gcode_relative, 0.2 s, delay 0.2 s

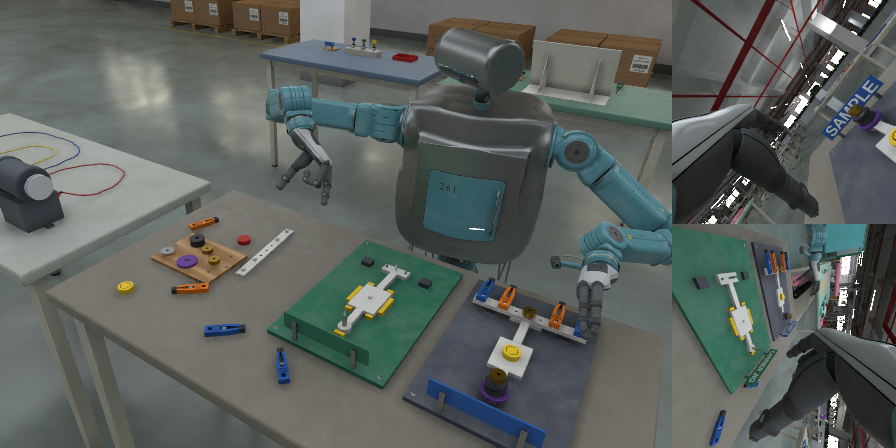R 476 -318 240, 63 -14 -76, 17 98 -4, 72, tips 15 -12 123, 15 106 123, 6 43 74. L 572 292 130, 70 8 -71, -71 18 -68, 96, tips 15 12 123, 21 -106 124, 4 -106 125. Base. Camera 1377 104 748, -81 -30 -51, -36 93 2

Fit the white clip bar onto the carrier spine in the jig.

T1 G91 G1 X0.0 Y0.0 Z0.0 A0.0 B0.0 C0.0 S71.4
M100 (base) -25.9 -47.0 1.1
